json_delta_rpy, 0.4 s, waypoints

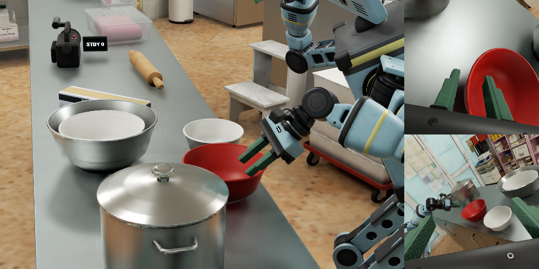R 386 -168 372, 35 94 -7, 88 -35 -32, 110. L 388 503 133, 71 13 -69, 45 -84 30, 33. Camera 280 1851 797, 14 -90 -40, -99 -16 1

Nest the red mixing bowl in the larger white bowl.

{"right": {"position": {"x": 0.1, "y": -0.1, "z": 0.0}}, "left": {"position": {"x": 23.5, "y": -11.8, "z": -46.1}}}
